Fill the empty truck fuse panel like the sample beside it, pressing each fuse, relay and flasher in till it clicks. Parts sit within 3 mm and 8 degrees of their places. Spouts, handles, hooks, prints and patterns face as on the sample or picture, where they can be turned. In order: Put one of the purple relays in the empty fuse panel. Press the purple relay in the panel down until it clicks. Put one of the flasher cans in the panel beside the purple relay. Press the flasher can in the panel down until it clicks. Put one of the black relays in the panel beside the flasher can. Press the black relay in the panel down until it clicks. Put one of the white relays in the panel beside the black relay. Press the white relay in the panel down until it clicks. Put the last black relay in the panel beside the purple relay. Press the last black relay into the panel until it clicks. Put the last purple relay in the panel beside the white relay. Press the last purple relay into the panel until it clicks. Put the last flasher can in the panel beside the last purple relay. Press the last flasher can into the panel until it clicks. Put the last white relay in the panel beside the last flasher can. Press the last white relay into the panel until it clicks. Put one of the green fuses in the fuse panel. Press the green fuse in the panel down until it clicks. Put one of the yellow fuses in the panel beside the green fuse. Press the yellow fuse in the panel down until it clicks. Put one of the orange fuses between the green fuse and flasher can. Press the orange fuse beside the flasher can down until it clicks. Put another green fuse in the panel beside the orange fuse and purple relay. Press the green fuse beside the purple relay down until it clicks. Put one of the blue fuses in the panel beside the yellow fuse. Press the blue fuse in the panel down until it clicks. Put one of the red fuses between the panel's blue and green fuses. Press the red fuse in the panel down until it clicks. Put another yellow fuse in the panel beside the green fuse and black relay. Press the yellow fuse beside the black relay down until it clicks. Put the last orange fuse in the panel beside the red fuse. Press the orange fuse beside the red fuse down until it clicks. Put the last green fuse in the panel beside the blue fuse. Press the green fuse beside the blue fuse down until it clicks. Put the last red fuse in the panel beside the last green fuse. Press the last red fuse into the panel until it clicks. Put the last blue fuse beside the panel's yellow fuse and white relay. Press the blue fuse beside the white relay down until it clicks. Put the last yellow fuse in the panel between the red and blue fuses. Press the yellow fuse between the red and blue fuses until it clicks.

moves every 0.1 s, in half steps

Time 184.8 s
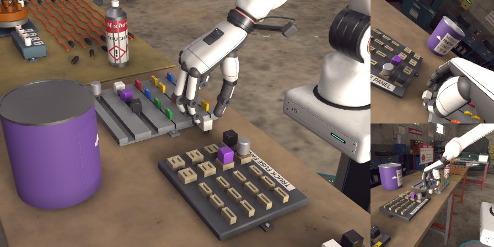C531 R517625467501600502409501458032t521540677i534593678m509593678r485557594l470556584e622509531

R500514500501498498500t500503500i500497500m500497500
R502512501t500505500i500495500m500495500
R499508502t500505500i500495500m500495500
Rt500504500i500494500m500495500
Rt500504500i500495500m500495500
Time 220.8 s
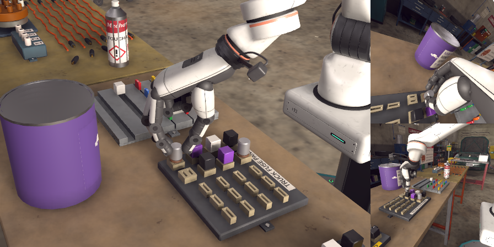C531 R501621430495600499401495512016t521548676i534584677m509588677r485561579l469560572e596514505

R502496501t500499500i500502500m500501500
R502494501t500498500i500502500m500502500
R501490503
R501482503i500501500
R501474503i500501500m500499500r500500501l500500501
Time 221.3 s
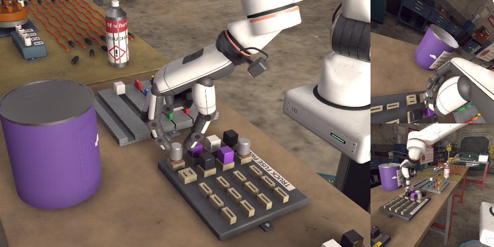C531 R501618430495600499401495512021t521546676i534586677m509590677r485561579l469560572e597513505

R502470501t501499500i500502500m500499500r500497504l501497503
R500470500500498500500t501498500i500502500r501498504l500498504
R496480500500486500500t500498501i499502501r501498509l500497507
R491492500501474498500m500501501r501499508l500499505
R489498499502468496500r499500505l501500503
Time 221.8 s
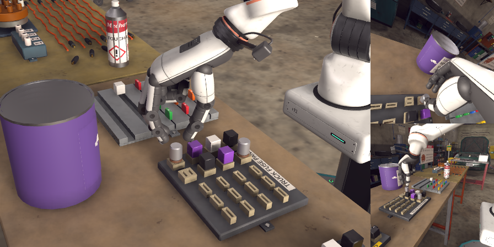C531 R499613429496600500400496499024t521544677i534589678m509589678r487558590l469556580e598512508

R489498499501466498500r499500503l501500502
R489498499501466498500r499500503l501500502
R489498499501466498500l500500502
R488498498501468498500r500499502l500500502
R489496499501468498500
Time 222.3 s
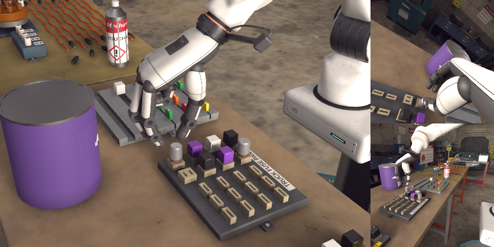C531 R497614428499600501406500467024t521544677i533589678m509590678r486557594l469556583e597512510

R489496499499468497500l501499502
R490498497498470499500
R494506499500480500500
R499512502
R501522503
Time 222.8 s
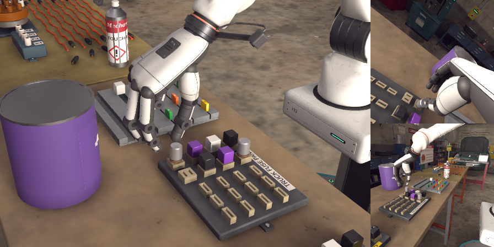C531 R495615428500600502413501451024t521544677i533589678m509590678r486557594l470555584e595513510

R502530505
R501540507
R501550507
R501552507
R501552507t501499501
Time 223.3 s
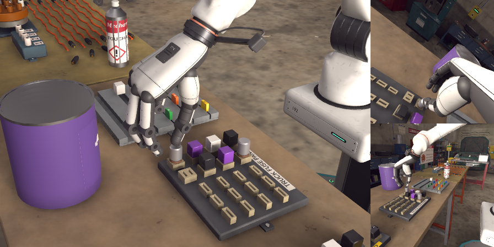C531 R495617428501600501413501450023t520544676i533589678m509590678r486557594l470555584e594513509

hold
hold
R500524504
R498498504t502494502i500503500m500503500
R495480509t502492502
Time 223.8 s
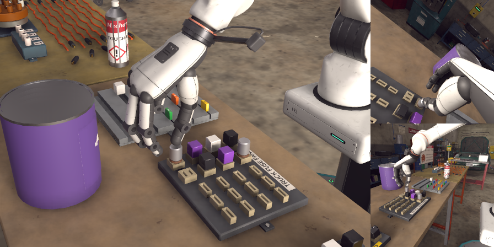C531 R495617428502600502413502451028t522542677i533591678m509591678r486557594l470555584e594513509

R494468520t502493501
R483464550t500499500
R469474581499502502500t499502499
R460484601
R456492613
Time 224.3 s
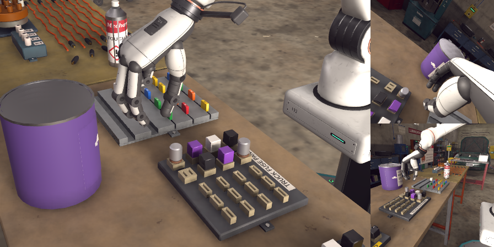C531 R487610446500600501413500451030t522540677i533592678m509593678r486557594l470555584e597511516

R456496617501502498500
R457500615
R455498616502504501500
R455498616502504501500
R456498617
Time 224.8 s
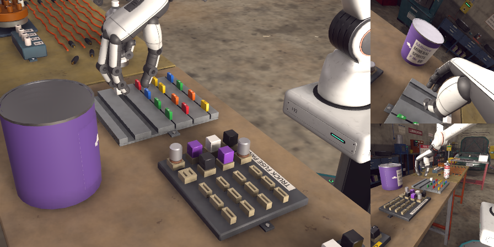C531 R475610478501600500411501454030t521541677i533592678m509593678r486557594l470555584e597511521

R456502613503502499500
R458510609
R462520602503502499500
R470530579
R479540557
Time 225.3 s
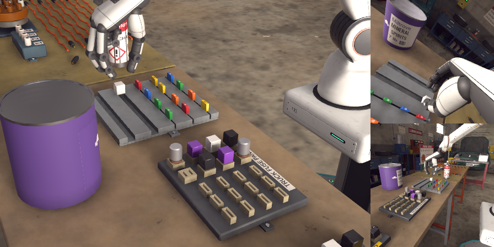C531 R465615503502600501411502455030t521541677i533592678m509593678r486557594l470555584e588513525

R490540528
R497532510
R502516501
hold
hold
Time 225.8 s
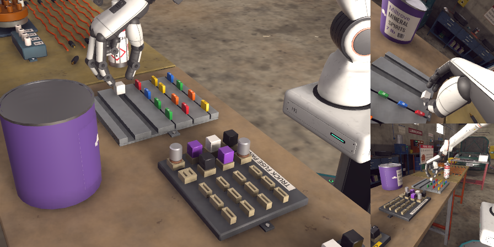C531 R464621506501600501411502455030t521541677i533592678m509593678r486557594l470555584e585514526

hold
hold
hold
R503500499
hold
R503498499
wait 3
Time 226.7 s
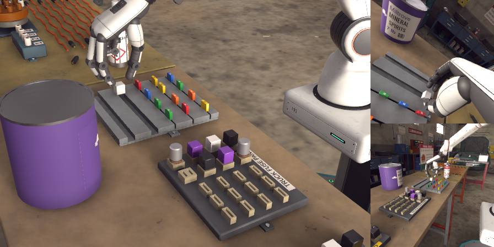C531 R464621505501600502411502455030t521541677i533592678m509593678r486557594l470555584e585514526

R500506500
R500512500
R503516499
R502516501t500503500i500496500m500496500
R502512501t500505500i500494500m500494500
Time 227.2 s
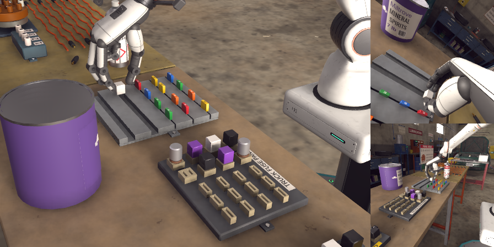C531 R464625505501600502411502455027t521542677i534590679m509590678r486557594l470555584e584514526

R502506501i500493499m500494499
Rt500504500m500494499
R502500501t500500499i500499500m500499500
Rt501510497i499495499m500495498r500500498l501500499
Rt502521494i498490497m500491496r500500496l501501496
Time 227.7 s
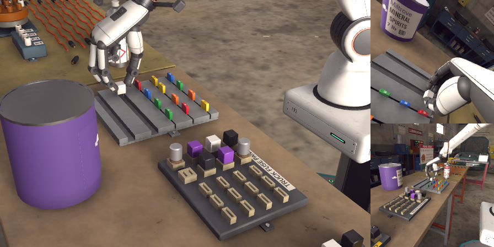C531 R464625505501600502411502455018t522546676i534585678m509586678r486557593l470556584e583514526

Rt502527491i498486495m499487494r500500496
Rr500500496l501501496
Rt502524492i498486495r500500496l501501497
R502494501t502523493r500501496l501501497
R503480499t502522493i498487496m500488495r500501496l500501497
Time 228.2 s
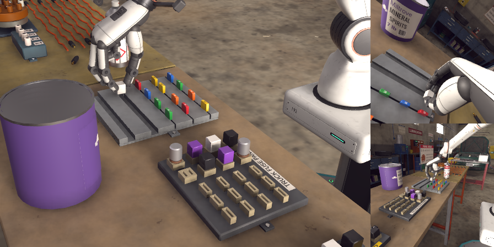C531 R464625505501600502411502455017t522547676i534585678m508586678r486557586l470557577e583514526

R505460496r500501496l500500497
R514434478t502521493i498488496m500489495r500501496l500501497
R524420454t502520494i497489496m500490496r500501496l500501497
R540434424500498500500t502519494
R551460398500496500500r499502498l500501498
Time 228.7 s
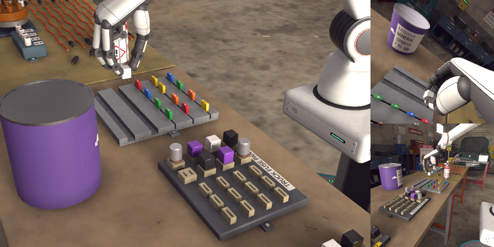C531 R470609493501600501411501454017t522547676i533585678m509586678r486559581l469559573e593512524

R558482386500496500500t501518494m499491496
R559494384498496499500r499502499
R560500382498496499500
R556500385498496499500
R558498386498496499500t502520494m500490496r500501499
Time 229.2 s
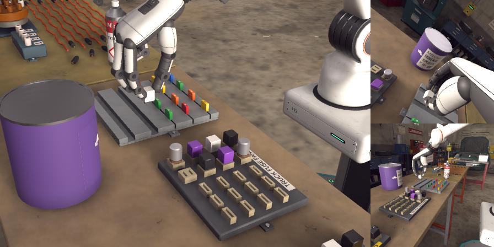C531 R486608461500600502413502451017t522547676i533585678m509585678r485561580l469560572e601510521

R558498386498496499500
R559498384497496501500
R558500386497496501500
R556506389496496498500
R553514395
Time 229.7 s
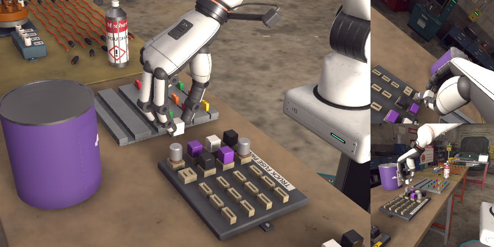C531 R501609430500600502414501448017t522547676i533585678m509585678r486561579l469560572e601511516

R539532421498498499500
R525546452
R511546479
R502534496
R500518504
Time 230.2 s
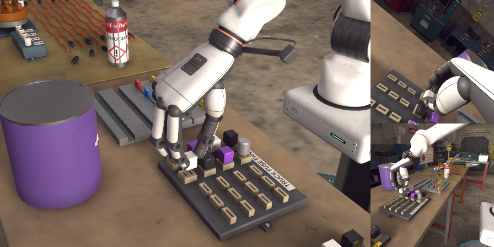C531 R506619420500600502415501448017t522547676i533585678m509585678r486561579l469560572e597512509

hold
hold
R501498503
hold
R500498504
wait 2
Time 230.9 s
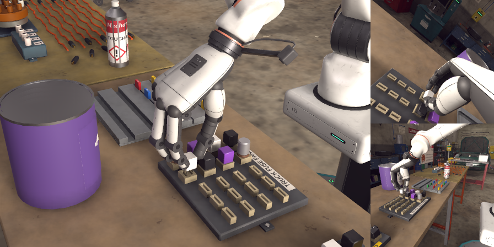C531 R506619420500600502415501448017t522547676i533585678m509585678r486561579l469560572e597512509

hold
R499500502
R497500501498502499500
R497502501
R499504502
R501506503
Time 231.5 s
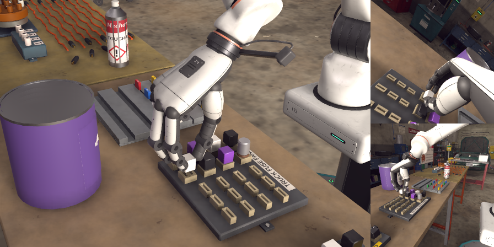C531 R505620420501600501414501448017t522547676i533585678m509585678r486561579l469560572e597513509

R501506503
hold
hold
R501502503
hold
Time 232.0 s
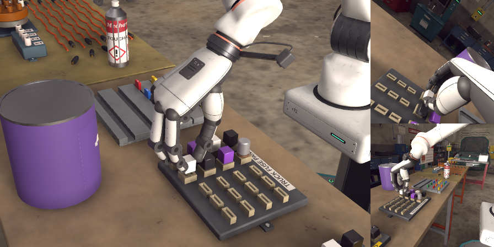C531 R505621420501600501414501448017t522547676i533585678m509585678r486561579l469560572e597513509

Rt501519494i499490497m499491497
R502508501
R502512501t500515496i499492498m499493498
R501510503t500505499i499497499m500498499
Rt500499500i499500500m501500500
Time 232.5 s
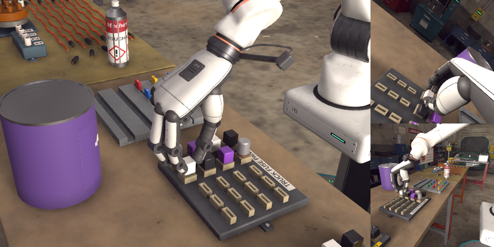C531 R505622420500600501414501448018t522546676i534586678m509586678r486561579l469560572e596513508

R503504504t500498500i499501500m501501500
R503502504t500497500i500502499m500502499
R503500504
R503496504i500501500
R503486504t500496501
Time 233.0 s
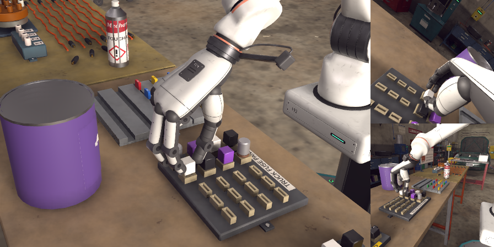C531 R505622420501600501414501449021t522546675i533589678m509589677r486561579l469560572e596513508

R501474503t499495501
R494466499500502500500t499495501
R487470495t499500500i500501499m500501500r501498503l500498503
R478482491499502502500t500501500i500501500r501499505l500498505
R473494488499504502500r501496507l500497508
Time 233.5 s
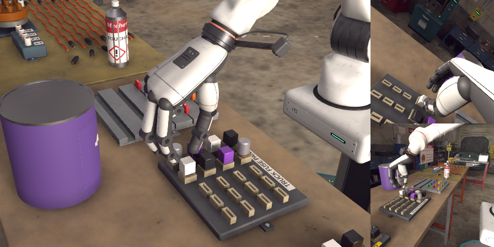C531 R502616419500600501413501450025t521543676i533589678m509589677r487559583l469557576e596513508

R481504492r500498508l501498506
R494510499r499500505l501500504
R501522503r499501505l501500502
R500532504r499500503l501500502
R502540505r500500503l500500502
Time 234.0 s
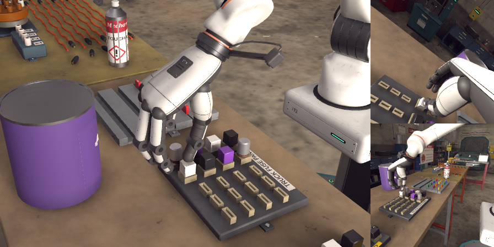C531 R500619418500600500413500451026t522542676i533589678m509589677r486558592l470556582e593514506

R503550508r500499502l500500502
R501552507t500501501
R498552508l501499501
hold
hold
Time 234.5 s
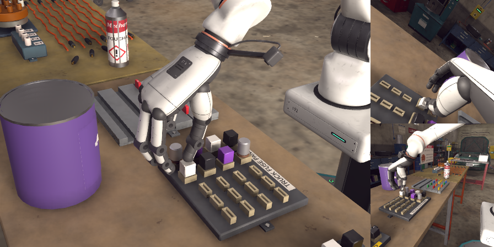C531 R501619417502600500413502450024t520544676i533589678m509589677r486557594l470555584e593514505

R499524506502502505500
R498498504i500496500m500498501
R497480505t501502501m500496501
R497466514t501503499i500497499m500499499
R493462544t501512497i499494498m500495498r500501497l500501498
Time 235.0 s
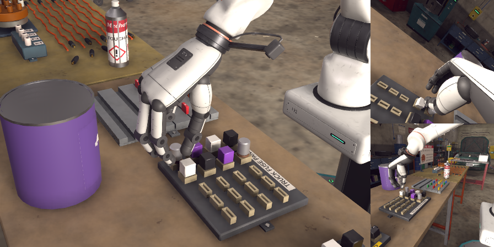C531 R500615420500600501413500451017t522548676i533585678m509587677r486557594l470555584e595514507

R489470576498502504500t500501500i500499500m500499500r500501500l500500501
R486480595t500502500i500499500m500498500r500500499l501500500
R486488599t500507498i500497499m500496499r500500496l501500497
R484496603499502502500t500497501i501502501m500500501r500500501l500500501
R484498600i501503501m500502501l500500502
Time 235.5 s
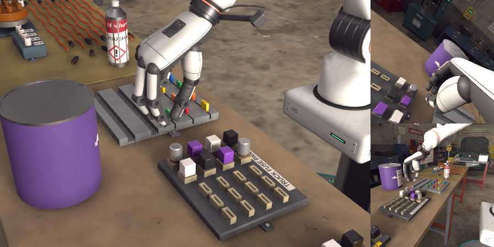C531 R496612445498600499412498452010t522552675i534584678m509583678r486557592l470555583e603510519

R484500603501502503500
R483500604501502503500
R484500603
R484502603502502501500
R484510598501502503500
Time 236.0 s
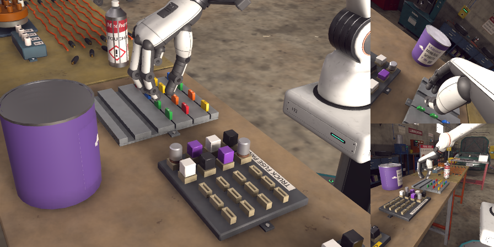C531 R491612472496600498412495454016t522548677i534585678m509585678r486558594l470556585e610509525

R485522596
R487534577502502501500
R490544553
R497542528
R501532512
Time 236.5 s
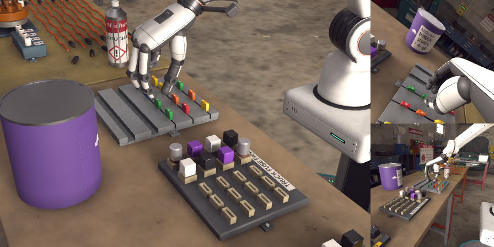C531 R489621487495600498411495454016t522548677i534585678m509585678r486558594l470556585e608509525

R501516503
hold
hold
hold
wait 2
R501498498
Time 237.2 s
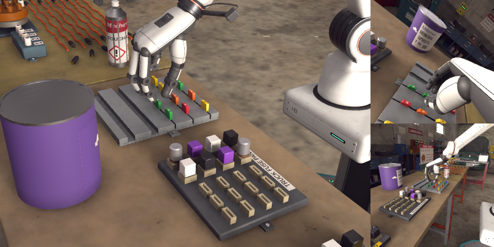C531 R489623488495600499411495454016t522548677i534585678m509585678r486558594l470556585e607509525

hold
hold
hold
R502506501
R502514501
R502518501
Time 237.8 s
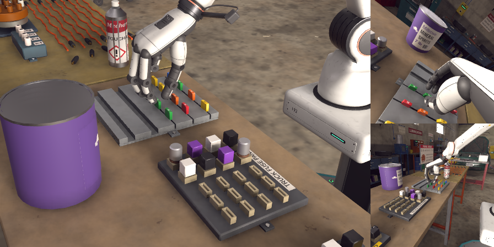C531 R489624487495600499411495455016t522548677i534585678m509585678r486558594l470556585e607509525

R502516501t500504500i500497500m500497500
R502512501t500506500i500495500m500495500
R500506500i500495500m500495500
Rt500505500i500494500m500495500
Rt500504500i500494500m500495500
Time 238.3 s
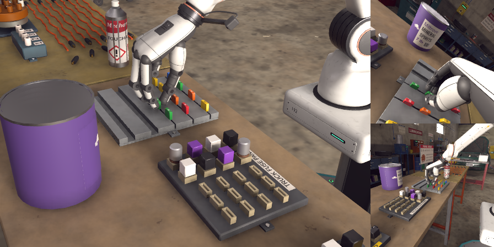C531 R489627487495600499411495454005t522553677i534580678m509580678r486558594l470556585e605509525

Rt500501500i499499500m500499500
R502500501t501511496i498495498m499496497r500500498l500500498
Rt502522492i497491496m499491495r500500496l501500496
Rt503529488i497486494m499487493r500500496
Rt503527489r500500496l501501496
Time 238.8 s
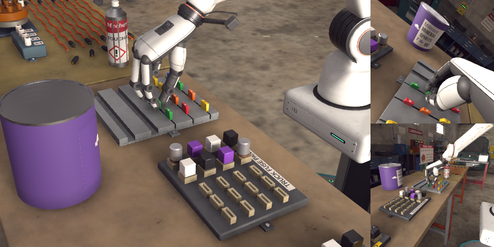C531 R489627487495600499411495454001t521556676i533578678m509578677r486557590l470556581e605509525

R502496501t503527489i497485494m499487494r500500496l501501496
R502482501r500500496
R503462499r500501496l500501497
R513440484r500501496l500501497
R528428465
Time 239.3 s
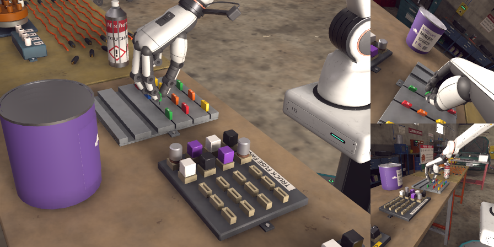C531 R490620486495600498411495455001t521556676i533578678m509578677r486558584l470558576e610509526

R549440438498498499500r499501496l500501497
R565464415
R575486401500496500500
R576496400r500502499l500501499
R576500400496496498500
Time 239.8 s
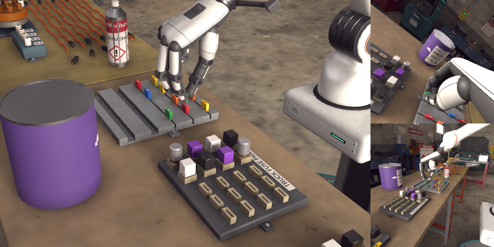C531 R506611464494600499412494453001t521556676i533578678m509578677r486559580l469559573e621509530

R576500398
R576500398497496496500
R576500398
R577500401496496498500
R575502401496496498500
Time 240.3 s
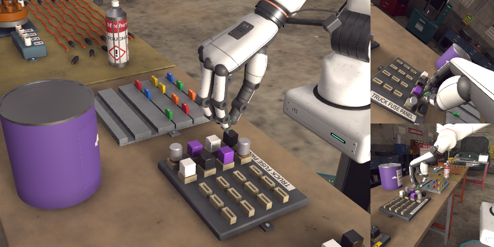C531 R527611437494600498413494450001t521556676i533578678m509578677r486560580l469560572e619509532

R573508405
R567516411497498496500
R552528432
R535540455
R517542480498498499500
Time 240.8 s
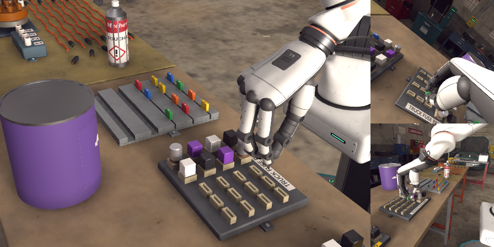C531 R542616416495600497414494449001t521556676i533578678m509578677r486560580l469560572e613509523

R505534496498498499500
R499518502
hold
hold
hold
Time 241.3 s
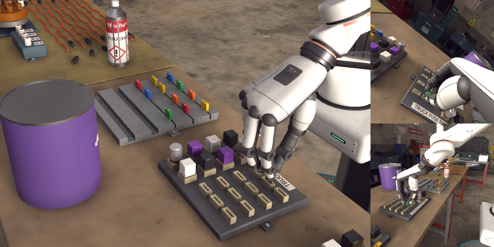C531 R543621415495600497414494449001t521556676i533578678m509578677r486560580l469560572e611509521

hold
R500500504
hold
R498498504
hold
hold
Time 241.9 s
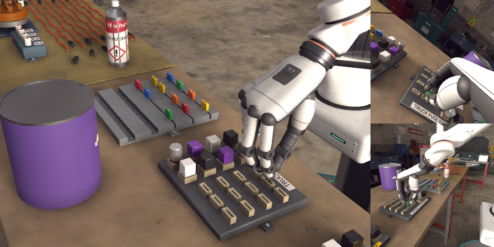C531 R543621415495600496414494449001t521556676i533578678m509578677r486560580l469560572e611509521

hold
R502502501501498498500
R502504501
R499506502
R499506502
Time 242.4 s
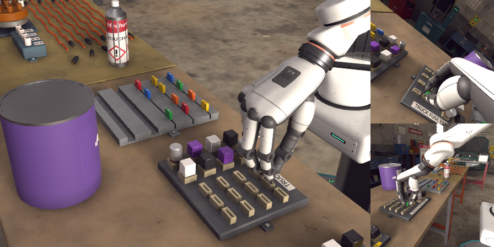C531 R543622415496600497415495448001t521556676i533578678m509578677r486560580l469560572e611509520

R501508503
R501510503
hold
Rt502526489r499501499
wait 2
R501510503
